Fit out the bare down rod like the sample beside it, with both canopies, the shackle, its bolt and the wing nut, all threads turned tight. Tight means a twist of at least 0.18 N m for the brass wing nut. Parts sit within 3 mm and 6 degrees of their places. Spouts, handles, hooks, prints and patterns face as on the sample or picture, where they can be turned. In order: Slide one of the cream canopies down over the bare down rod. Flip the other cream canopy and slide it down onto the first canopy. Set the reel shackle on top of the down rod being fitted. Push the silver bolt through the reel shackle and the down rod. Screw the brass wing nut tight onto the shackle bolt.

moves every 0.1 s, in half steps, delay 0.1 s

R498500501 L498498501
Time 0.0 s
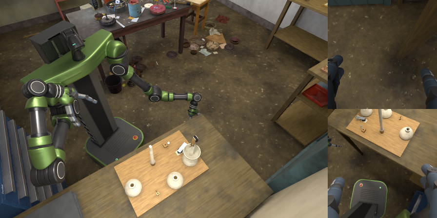C553 R402685385549585481463501407126t500425646i512574647m488574647e379691314 L568843472534586463414513450126t500575645i512426647m488426647e478780499

R498498501 L500496500
R496492501e506496500 L500490500e502492499
R496484501e504486501 L500482500e502482499
R496474501e504478501 L498474501e502474499
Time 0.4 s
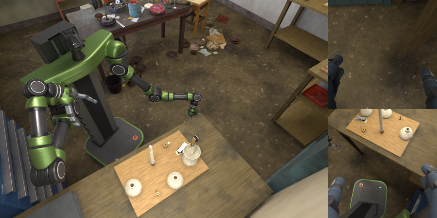C553 R402684385549585481463501407126t500425646i512574647m488574647e380691314 L568843472534586463414513450126t500575645i512426647m488426647e478780499

R496466501e506470500 L498466501e502464499
R498460501e507464502 L498460501e502458499
R498452501e507456502 L500450500e502452499
R498444501e507448502 L498442501e500450500
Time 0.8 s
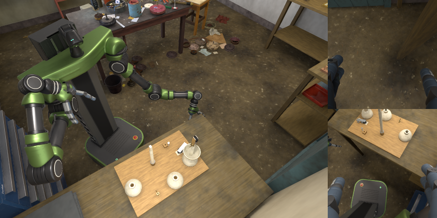C553 R402678385549585481463501407126t500425646i512574647m488574647e379686314 L568837472534586463414513450126t500575645i512426647m488426647e478775499

R496436501e507440502 L498434501e500448500
R496438501e507442502 L499438503e500448500
R496444501e507448502 L499444503e502448499
R498450501e507454502 L498450501e502448499
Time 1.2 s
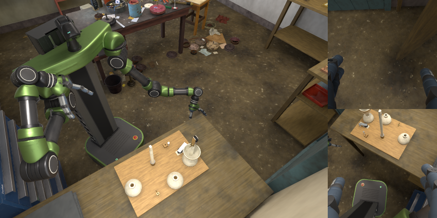C553 R402667385549585481463501407126t500425646i512574647m488574647e379675314 L568826472535586463414513450126t500575645i512426647m488426647e478766499

R499450503e507454502 L500450500e502448499
R499452503e507456502 L500452500e502450499
R496454501e506458500 L498452501e502452499
R496452501e506456500 L498450501e502450499
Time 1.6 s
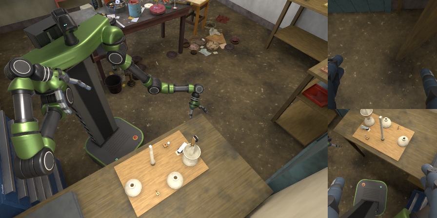C553 R402659385549585481463501407126t500425646i512574647m488574647e379666314 L568817472535586463414513450126t500575645i512426647m488426647e478757499

R496452501e506456500 L498450501e502448499
R496448501e509452501 L498448501e502448499
R498450501e509454501 L498450501e502448499
R498446501e509452501 L498446501e502448499
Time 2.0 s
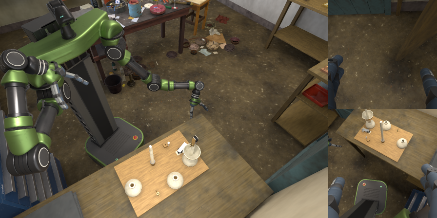C553 R402650385549585481463501407126t500425646i512574647m488574647e379658314 L568808472534586463414513450126t500575645i512426647m488426647e478748499

R498448501e507452502 L498448501e502448499
R496450501e506452500 L498448501e502448499
R496452501e506454500 L498450501e502448499
R496448501e507452502 L500446500e502448499
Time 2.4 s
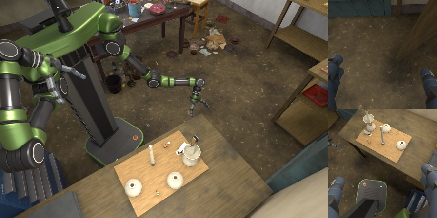C553 R402641385549585481463501407126t500425646i512574647m488574647e379649314 L568799472534586463414513450126t500575645i512426647m488426647e478739499

R496448501e509452501 L500448500e502448499
R496450501e509454501 L500448500e502448499
R497452503e509456501 L498452501e502448499
R498450501e509454501 L499448503e502448499
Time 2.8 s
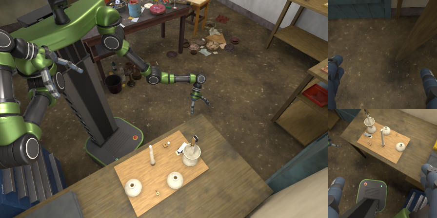C553 R402632385549585481463501407126t500425646i512574647m488574647e379640314 L568790472534586463414513450126t500575645i512426647m488426647e478730499

R498450501e509454501 L499450503e502448499
R496448501e507454502 L498448501e502448499
R496448501e507452502 L498448501e502448499
R496448501e507452502 L498446501e502448499
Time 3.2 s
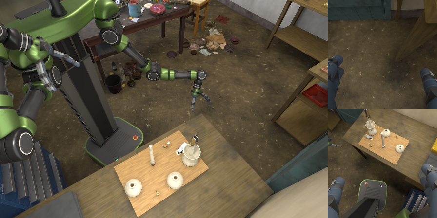C553 R402623385549585481463501407126t500425646i512574647m488574647e379631314 L568781472534586463414513450126t500575645i512426647m488426647e478721499

R496448501e509454501 L498448501e502448499
R496450501e509454501 L498450501e502448499
R496450501e509454501 L498448501e502448499
R496450501e509454501 L498448501e502448499
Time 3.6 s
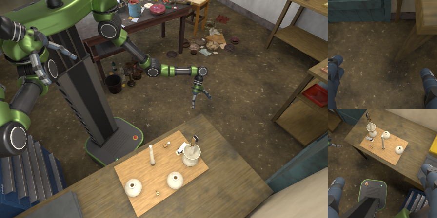C553 R402614385549585481463501407126t500425646i512574647m488574647e379622314 L568773472534586463414513450126t500575645i512426647m488426647e478712499

R496450501e509454501 L498450501e502448499
R496452501e509454501 L498450501e502448499
R496450501e509454501 L498448501e502448499
R496450501e509454501 L498448501e502448499
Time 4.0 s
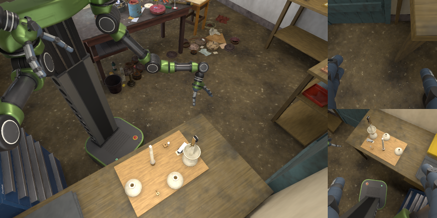C553 R402605385549585481463501407126t500425646i512574647m488574647e379613314 L568764472534586463414513450126t500575645i512426647m488426647e478703499

R496452501e509456501 L498452501e504448499
R497460503e508464499 L498460501e504446501
R497470503e509472501 L499470503e504456501
R498480501 L499478503e504470501
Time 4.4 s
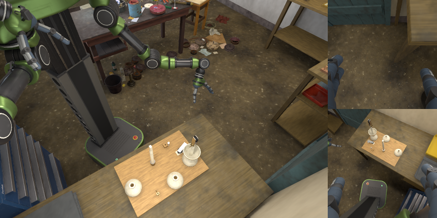C553 R402598385549585481463501407126t500425646i512574647m488574647e379605314 L568756472534586463414513450126t500575645i512426647m488426647e478694499

R498488501 Le502486499
L500492500
hold
hold
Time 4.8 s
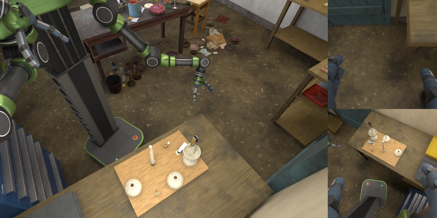C553 R402596385549585481463501407126t500425646i512574647m488574647e380602314 L568754472534586463414513450126t500575645i512426647m488426647e478691499

hold
B501499499
B508492494
B519482486
B530471478
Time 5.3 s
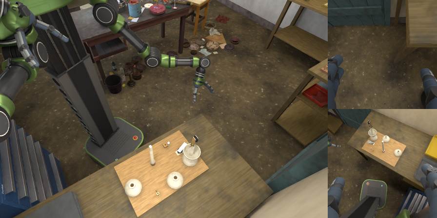C553 R401595385549585480462500408126t500425646i512574647m488574647e379602312 L568754470534586462414513451126t500575645i512426647m488426647e479691497

B536465473
B538463471
B535466474
B527473479
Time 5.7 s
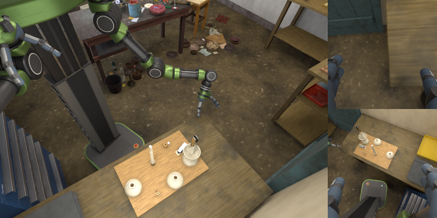C553 R400596360547585477455501411126t500425646i512574647m488574647e371603292 L573754434531586460410513458126t500575645i512426647m488426647e485691469

R492494524 B516483487
hold
hold
hold
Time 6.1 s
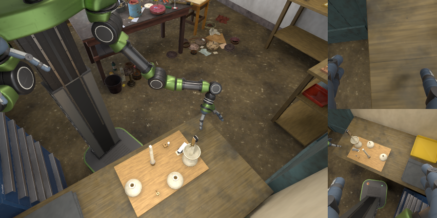C553 R397596348546585475451501413126t500425646i512574647m488574647e364600281 L573754414530586459409513462126t500575645i512426647m488426647e487691453

hold
hold
hold
hold
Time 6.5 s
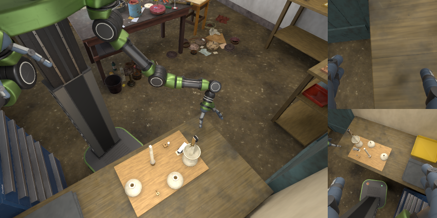C553 R397596351546585475451500413126t500425646i512574647m488574647e367602282 L573754416529586458409513462126t500575645i512426647m488426647e488691454

hold
hold
hold
hold
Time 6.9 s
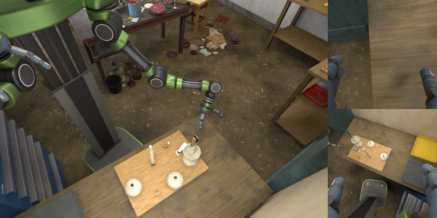C553 R397596350546585475451501413126t500425646i512574647m488574647e365602282 L573754415529586459409513462126t500575645i512426647m488426647e487691453

hold
R505504490508500497500t500501500i500499500m500499500
R512506481516500492500t500510500i500490500m500490500
R526514465531498485500t500512500i500488500m500488500
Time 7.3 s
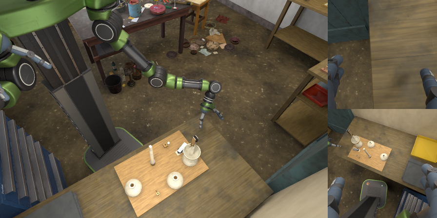C553 R398596349547585477451503413126t500426646i512573647m488573647e367606281 L573754415529586459409513462126t500575645i512426647m488426647e488691454

R540524447546498479500t500511499i500489499m500489499
R557538433559500474500t500510499i500490499m500490499
R568550424566502472500t500511500i500489500m500489500
R575566426573504472500t500512500i500488500m500488500
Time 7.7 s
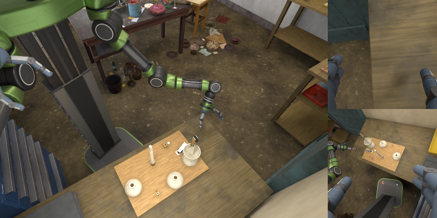C553 R405600342556583498454529416102t500439645i512559647m488559647e369631283 L573754415530586459409513462126t500575645i512426647m488426647e487691454

R577578432573506472500t500512500i500488500m500488500
R579590442573508472500t500512500i500488500m500488500
R580598452571512472500t500512500i500488500m500488500
R581606460570514475500t500512500i500488500m500488500
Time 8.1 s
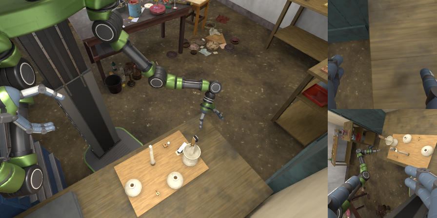C553 R419612330569566531460570440073t500454645i512545647m488545647e373674303 L573754415530586459409513462126t500575645i512426647m488426647e487691454

R582610468568518476500i500494500m500494500
R580614473567524478500t500502500i500498500m500498500
R579614478565528479500t500507499i500494499m500494499
R575616477563534481500t500518496i500486498m500486498
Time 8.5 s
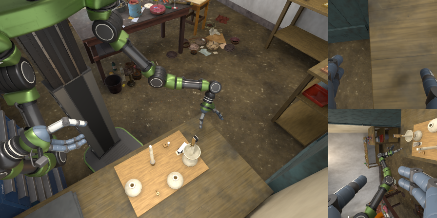C553 R435631324580538546469593479053t500465645i512535647m488535647e371700337 L573754415529586459409513462126t500575645i512426647m488426647e487691454

R570618477560540483500t500503500i500498500m500498500
R562620471557548488500t500494501i500503501m500503501
R555620463554554491500t500490502
R543620455552558498500
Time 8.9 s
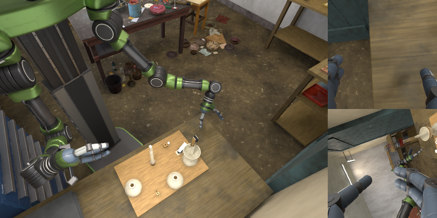C553 R448651319592512536479595522041t500471645i512530646m488530646e363708369 L573754415529586459409513462126t500575645i512426647m488426647e487691454

R534620447550560503500
R522618443548562508500i500501500m500501500
R514618440545562512500
R504620439544560516500
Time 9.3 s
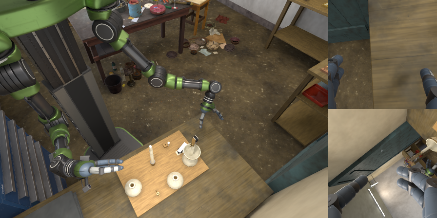C553 R456672310600506504492583555049t500466646i512532647m488532647e353708387 L573754415529586459409513462126t500575645i512426647m488426647e488691454

R497618444544558520500
R492604454538550522500
R490590467533540522500
R489580476531532521500
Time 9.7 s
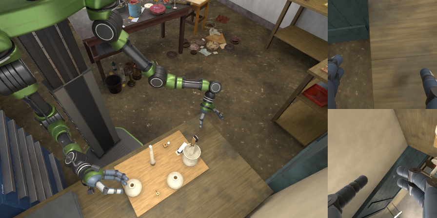C553 R456695299593523471508564576049t500466646i512533647m488533647e346706390 L573754415529586459409513462126t500575645i512426647m488426647e488691453

R490586484534532524500
R488602491541536530500
R487616505550540537500
R487620522555538542500
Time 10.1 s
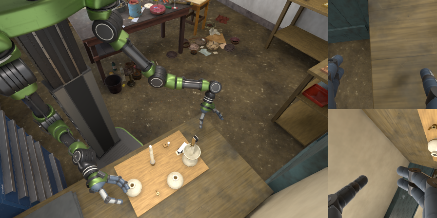C553 R454713296580544460516548586049t500466646i512533647m488533647e346707386 L573754415529586459409513462126t500575645i512426647m488426647e488691453

R488614545559534547500
R490604567562526548500
R493586581559520547500
R495568587556514544500
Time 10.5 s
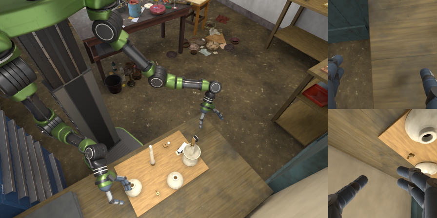C553 R452734304556576468525521595049t500466646i512533647m488533647e352708380 L573754415529586459409513462126t500575645i512426647m488426647e488691453

R496548576545508535500
R498530558533504526500
R496516536521502516500
R498506518
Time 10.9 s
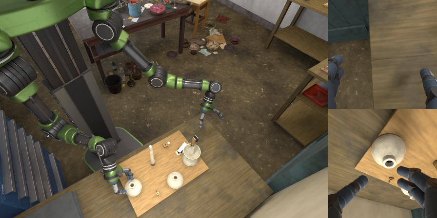C553 R451742316539591486527504596049t500466646i512533647m488533647e357709377 L573754415529586459409513462126t500575645i512426647m488426647e488691453

hold
hold
hold
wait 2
R495498498
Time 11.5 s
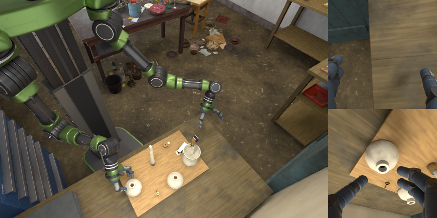C553 R451743319536593490527500596049t500466646i512533647m488533647e359709376 L573754415529586459409513462126t500575645i512426647m488426647e488691454

hold
hold
hold
hold
R500504500
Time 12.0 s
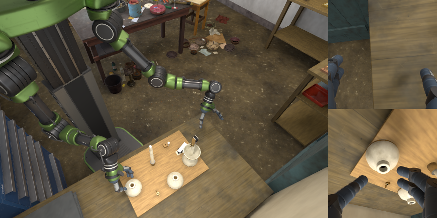C553 R451743318536593490527500596049t500466646i512533647m488533647e359709376 L573754415529586459409513462126t500575645i512426647m488426647e488691454

R502510499
R506520498500502500500
R507528495
R509534497
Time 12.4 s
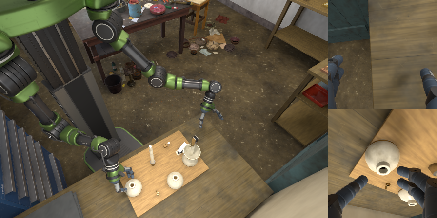C553 R452746318535593489528500596049t500466646i512533647m488533647e359709376 L573754415529586459409513462126t500575645i512426647m488426647e488691453

R511536496
R509532497
R508526497
R504518499
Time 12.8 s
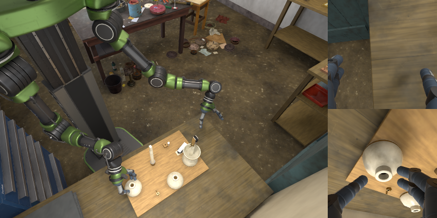C553 R454752317535593489528500596049t500466646i512533647m488533647e360709375 L573754415529586459409513462126t500575645i512426647m488426647e488691453

R502512499
hold
R499502498
hold
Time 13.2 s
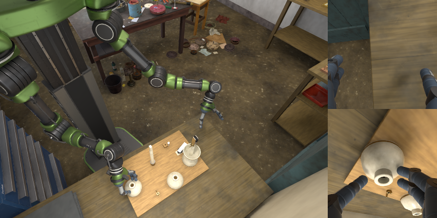C553 R455754317536593489528500596049t500466646i512533647m488533647e361709375 L573754415529586459409513462126t500575645i512426647m488426647e488691454

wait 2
Rt500504500i500496500m500496500
Rt500512500i500488500m500488500
Rt500512500i500488500m500488500
Rt500512500i500488500m500488500
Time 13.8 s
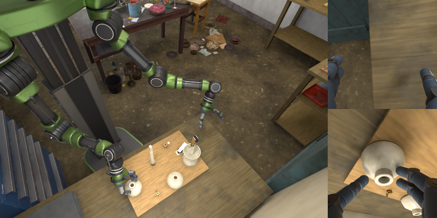C553 R455754317536593489528500596041t500470646i512529647m488529647e361709375 L573754415529586459409513462126t500575645i512426647m488426647e488691454

Rt500504499i500497499m500497499
Rt500507497i500494498m500496498
Rt500512495i500490497m500493497
Ri500490497m500492497
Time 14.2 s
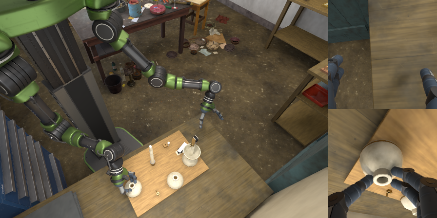C553 R455754317536593489528500596027t500477646i512523647m488521646e361709375 L573754415529586459409513462126t500575645i512426647m488426647e488691454

R498498501t500512496i500488497m500491498
R498494501i500489497m500491497
R498486501i500491498
R501470502t500509497i500493498m500492497
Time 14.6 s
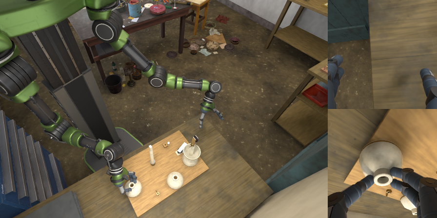C553 R455753317535593490528500596024t500479645i512521646m488520646e361709375 L573754415529586459409513462126t500575645i512426647m488426647e488691454

R501452504500498500500i500494499
R506428511500494500500
R511408517500490500500 L496498501
R515394524500486500500
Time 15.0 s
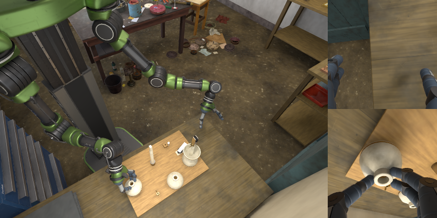C553 R456746318536593490527500596024t500479645i512521646m488521646e362709374 L573754415529586459409513462126t500575645i512426647m488426647e488691454

R519386529500484500500
R522384532500482500500
R526384535500482500500t500510497i500492498m500490497
R527386539502480499500t500511497
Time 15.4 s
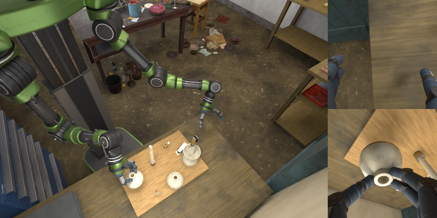C553 R460724324536593493517501599024t500479644i512521646m488521646e370708372 L573754416529586459409513462126t500575645i512426647m488426647e487691454

R529386540502478499500
R532390546502476499500i500492497
R535394549500472500500
R543406559500468500500
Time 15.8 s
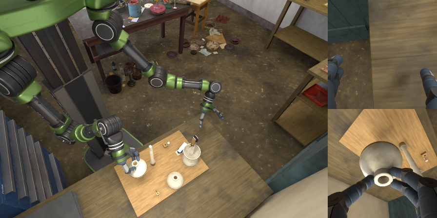C553 R465706330537593498505500600024t500479645i512521646m488521646e379707369 L573754416529586459409513462126t500575645i512426647m488426647e487691454

R547418566500464500500
R551444571500462500500
R550468569500462500500
R543494559501468497500
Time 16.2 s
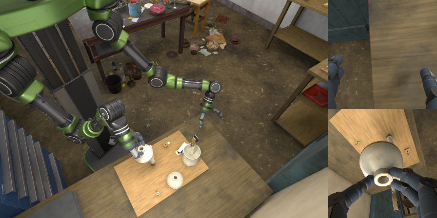C553 R473692342536593505485500599024t500479645i512521646m488521646e392703368 L573754416529586459409513462126t500575645i512426647m488426647e487691454

R532510546501476497500
R516516526501486497500
R507514512
R499508504
